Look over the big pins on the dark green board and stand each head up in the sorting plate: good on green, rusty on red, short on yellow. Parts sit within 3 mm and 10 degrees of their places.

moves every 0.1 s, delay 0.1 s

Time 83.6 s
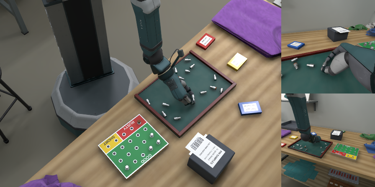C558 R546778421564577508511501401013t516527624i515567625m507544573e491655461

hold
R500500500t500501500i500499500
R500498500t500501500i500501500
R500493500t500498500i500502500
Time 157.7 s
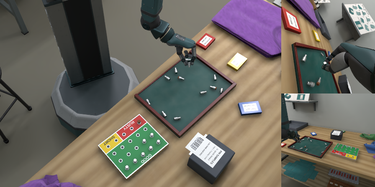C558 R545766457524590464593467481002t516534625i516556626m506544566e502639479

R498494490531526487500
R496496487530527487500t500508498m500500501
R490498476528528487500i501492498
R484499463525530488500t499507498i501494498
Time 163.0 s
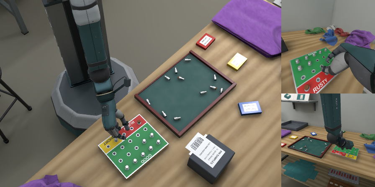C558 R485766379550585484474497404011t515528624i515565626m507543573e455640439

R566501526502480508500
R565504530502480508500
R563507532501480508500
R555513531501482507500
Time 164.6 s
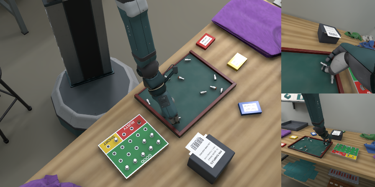C558 R529776399532594508524500403011t515529624i515565626m506544574e480648451

hold
hold
hold
Rt500504500i500495500
hold
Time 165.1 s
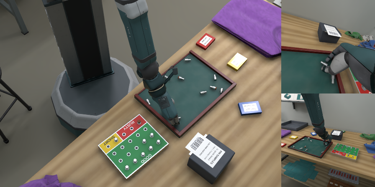C558 R529778399532594508523500403010t515529624i515565626m506544574e480649451

Ri500494500
Rt500504500i501494500
Ri501494500
Rt500504500i501494500
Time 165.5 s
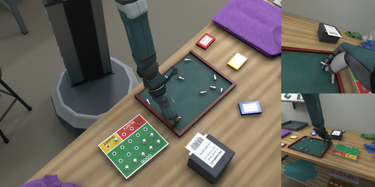C558 R529778399532594508523500403003t515533624i516559626m506544574e480649451

Rt500500499i500498499
Rm500500499
R500501500500501499500
R503501502501506493500t500501500m500500498
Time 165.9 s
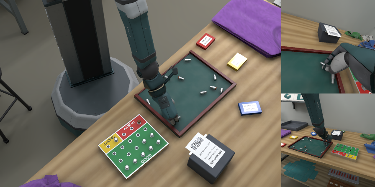C558 R529778399532594508523500403002t515533624i516556626m506544574e480649451

R505501504502512486500
R507503506502518477500
R506504507502521470500
R502504506501519470500
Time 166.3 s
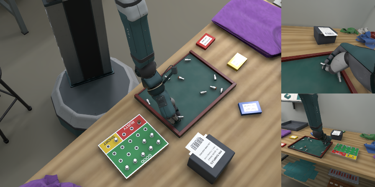C558 R532778400554584502504499400002t515533624i516556625m506544573e480652452

R499504504499513475500
R498503502499507485500
hold
hold
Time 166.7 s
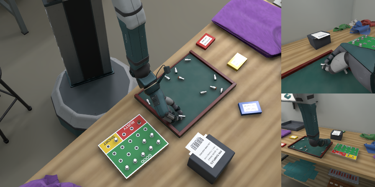C558 R533778401576565491488500401002t515533624i516556625m506544572e481661452

hold
R500499500t500501500
R500498500t499500500i500499500
R500493500t500498500i500502500
R500489500t500495500i499505500
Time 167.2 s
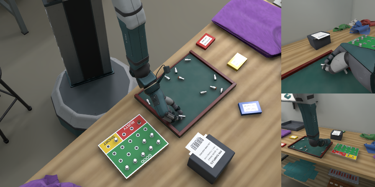C558 R533778401576565491488500401002t515533624i516556625m506544572e481661452

R500491499t500490500i499513500m500500501
R500496500t500490500i499515500
hold
Rm500500501
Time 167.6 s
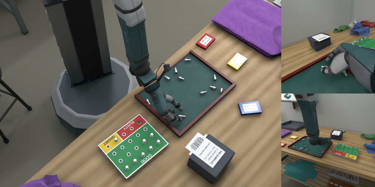C558 R533775401576565491488500401018t515523624i515569625m506544573e481658452

hold
R500500500499500500500i500501500
R501499500497497503500
R501497500494494508500
R503495500489488516500
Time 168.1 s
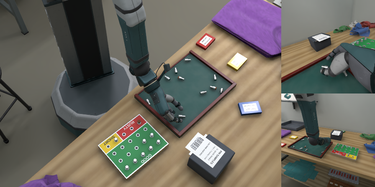C558 R533775401575566491489498401022t515521624i515572625m506544574e481658452

R504494500484482523500
R505495501480477528500
R506496502478475530500
R506497503477473531500
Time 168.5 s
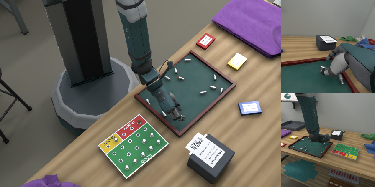C558 R534773401555583490515478404022t515521624i515573625m506544574e482653452

R506498503476473530500
R506499504476472530500
R506500504476472530500
R505501504476472530500
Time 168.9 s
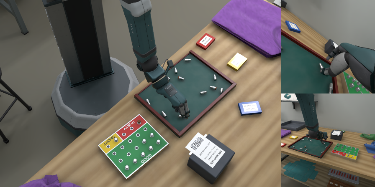C558 R535773401523594475561466428022t515521624i515573625m506544574e484650454

R504502505476471529500
R503503505476471529500
R503504505477472527500
R502505504482478521500
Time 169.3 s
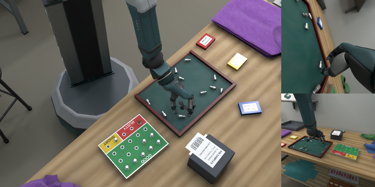C558 R536774402500585447594481470022t515521624i515573625m506544574e487649457

R501505503488486514500
R500507501494493507500
R500509500
R500509500
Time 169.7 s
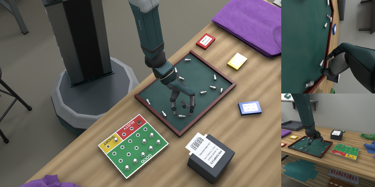C558 R536775402496573432600500495022t515521624i515573625m506544574e488651458

R499508500
hold
R500502500
hold
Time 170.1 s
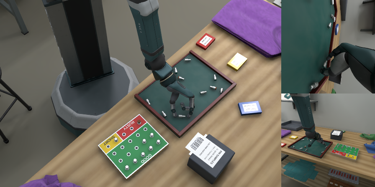C558 R536778402496573431600500495022t515521624i515573625m506544574e488654458

hold
Rt501505500i500496500
hold
Ri500496500
Rt501505500i500495500
hold
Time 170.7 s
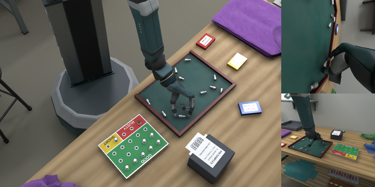C558 R536778402496573431600500495016t515525624i515569625m506544574e488654458

Rt500504500i500495500
Rt500502500i500494500
Ri500498500
R500500500502501500500m500500499
R500499498508505499500
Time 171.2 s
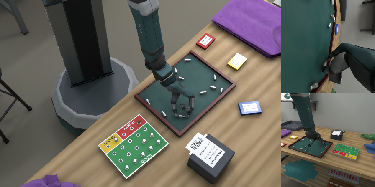C558 R536778402496573431600500495013t514527625i515566626m506544574e488654458

R501498497516511498500t501501499
R501498495524518496500
R501498495528525493500
R501498494528530490500
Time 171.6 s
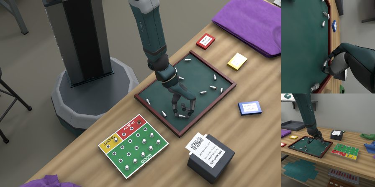C558 R536778402490585448598499480014t514527624i515566626m506544573e487651457

R500499494526532488500
R499499494523534486500
R497500495520534484500
R496500496517535482500
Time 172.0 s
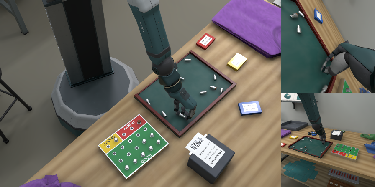C558 R536778402490598484583499445014t515526624i515566626m506544573e485650456

R495501497515535480500
R495501498513534478500
R495501499511533475500i500499499m500499499
R494502500508531472500
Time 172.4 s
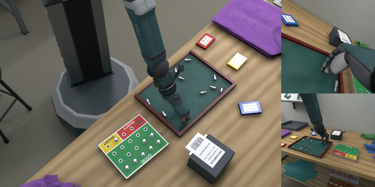C558 R536778401520598508542499409014t515526624i515566626m506544573e483650454

R493503501506528471500
R494503501503521474500
R496503501501514480500
R498502501500507489500
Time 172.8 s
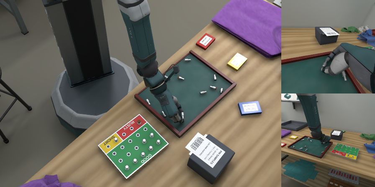C558 R535778401557582502504500400013t515527624i515566625m506543572e482654453

hold
hold
R500500499i500499500
R500498499t500501500
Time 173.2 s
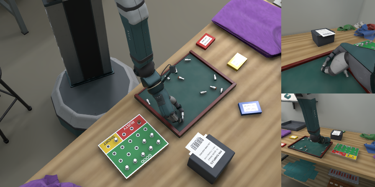C558 R535778401565576498497500400013t515527624i515566625m506543572e482657453

R500492499t500499500i500501500
R500487500t500497500i500503500
R500490500t500495500i500505500
Rt500497500
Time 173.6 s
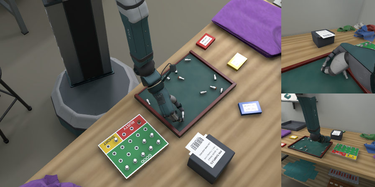C558 R535776401564576498497500400015t515526624i515568625m506543572e482654452

Rt500497500i500503500m500500501
hold
Ri500501500m500500502
hold
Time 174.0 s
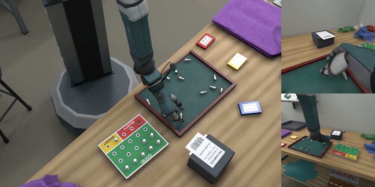C558 R535775401564576498497500400021t515522624i515572625m506543573e482653452

Rt500501500i500499500
R500499500498498502500t500504500i500495500
R501497500495494506500
R502495501489487513500t500504500i500495500
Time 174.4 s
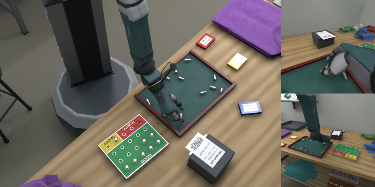C558 R535775401564577498498499400020t515522624i516571625m506543574e482653452

R503495502482479520500t500503500i500495500
R504496503477472525500t500503500
R505497505474469528500t500503500
R505498506473468530500t500499500
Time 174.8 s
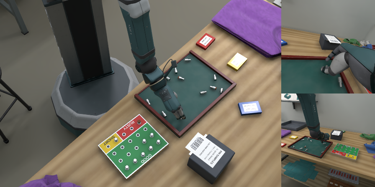C558 R535773402544590494527480406013t515527624i516565626m506543574e482650453

R505499506472467530500t500499500i500499500m500500499
R504500506471467529500t499500500
R503502507471468529500t500501500
R503503507471468529500i500499500
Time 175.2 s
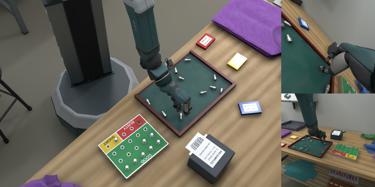C558 R535773403512594469575471441012t515527624i516564626m506543573e485648456

R502505507471469529500t500499500i499500500m500501501
R501505506474473525500t500501500i499499499m500501500
R500505504481480518500t500502500i500501500m500500501
R500506502489489510500i500501500
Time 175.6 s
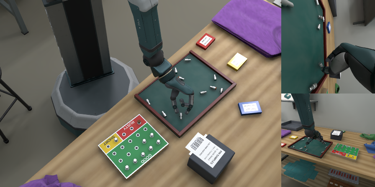C558 R536774404499576435599491488011t515527624i515563625m506544574e488650458

R500508501495495504500
R500509500
R500508500
R499506501
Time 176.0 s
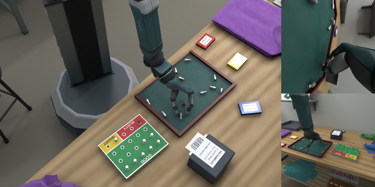C558 R536777404499569428600500498009t515529624i515564625m506543574e489653459

hold
R500500500
hold
Ri500499500
R499502500495498499500t500504500i500495500
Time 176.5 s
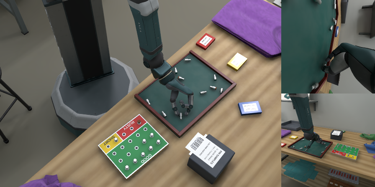C558 R536778405499569428600500498009t515529624i515564625m506543574e489655459

R499505501488496497500
R498505502487496497500i500495500
R499503502492497498500t501504500i501495500
Ri501495500
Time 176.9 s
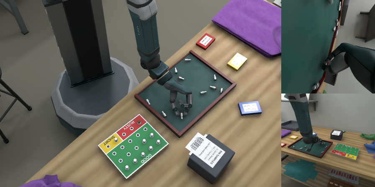C558 R535779405504559419600497503004t514533624i516559626m506543574e489660459

R500501501500500500500t501504500i501494500
Rt501502500i501496499
Rt501505498i501493497m500500498
Rt502509496i502489495m500500497
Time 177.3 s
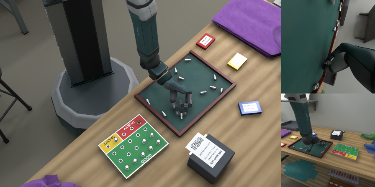C558 R536779405505558419600496503002t514534625i516558626m506543574e489661459

R500499500t502510497m500500497
R500495500t502510497m500500497
R500490500501501499500t501509498i501492498m500500497
R500485499503502498500t501506499i501495499m500500497
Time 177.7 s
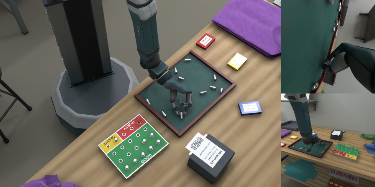C558 R536778405505558419600496503001t515534624i516556625m506543571e489660459

R501482498509506494500t501504499i501496499m500500497
R502481497517512487500m500500497
R501482495523517482500m500501498
R501483493526520480500
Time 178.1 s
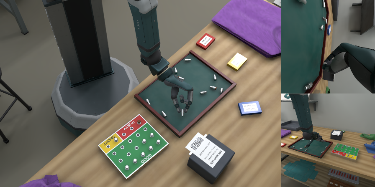C558 R536771404504570429598484490002t515534624i517557626m506544567e488652459

R500485492527522479500
R500487492526523479500
R499489492526523479500
R498491492525524479500
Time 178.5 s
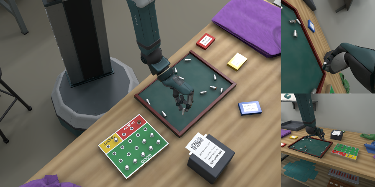C558 R537766403511590458582468452002t515534624i517557626m506544566e486644457

R497493491525524478500t500506499
R496494491524525478500
R491496488524526479500i500495498
R485497484523527480500t501506498i500493498
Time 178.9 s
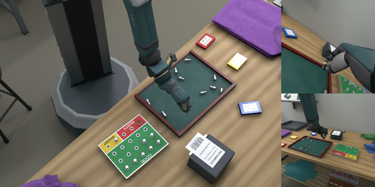C558 R536764400529594484549471418002t514534624i517557626m506544566e483641455

R475499476521528480500t502507498m500500499
R465501469518529481500t501508497i501491497m500500498
R454503463515528484500t501509497m500500497
R447503460511525487500t501510497i502489496
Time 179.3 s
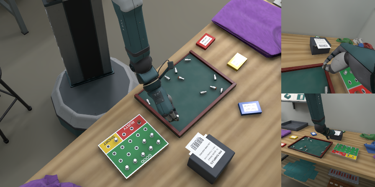C558 R526763390551586494506489401001t515534624i516556626m506545565e477641450

R441504459506521492500t501509497i501492497
R438505461502516497500t501510497i501491497
R441509465500513500500t501509497i501492497
R447513472500511500500t501508498i501493498
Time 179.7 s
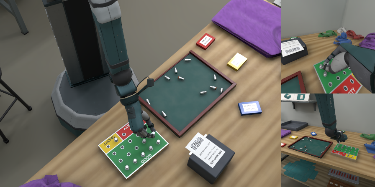C558 R503765374556581486478498402001t514534624i516556626m506545563e465643442

R463513481500507500500t501509498i501491497
R481512491
R494507497t502510497i502490496
Rt501507498i501493498
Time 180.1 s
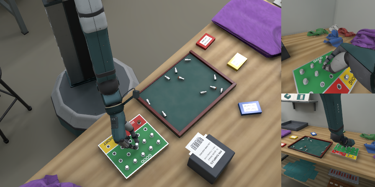C558 R491770368555581481470498405001t514535624i516556626m506545563e457648439

Rt501504499i501496499m500500501
R499500500500500500500m500500502
hold
R500502500m500500502
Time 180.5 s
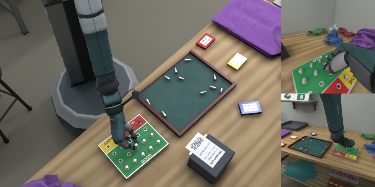C558 R491770368555582481470498405002t515534624i516557626m506544565e456649438

R500506499
R499507500
hold
hold
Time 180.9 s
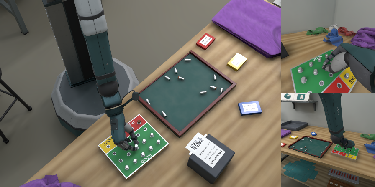C558 R491772368555582481470498405002t515534624i516557626m506544566e456651438

hold
R500502500
R500504500
R500504500
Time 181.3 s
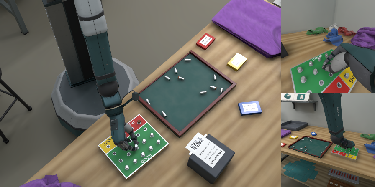C558 R491773368555582481470498405002t515534624i516557626m506544566e456651438

R500503499
hold
R500501500
hold
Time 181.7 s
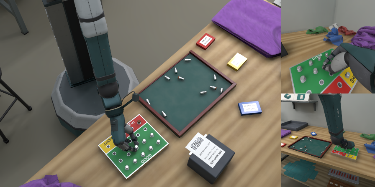C558 R491774368555582481470498405002t515534624i516557626m506544566e456653438

hold
R500501500t500502499i500497499
Rt500499500i500499500
R500501500t500498500i500502500
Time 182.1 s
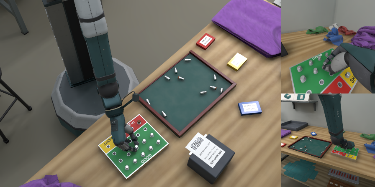C558 R491774368555582481470498405002t515534624i516557626m506544566e456653438

Rt500496500i500504500
Rt500495500i500505500
Rt500496500
Rt500497500
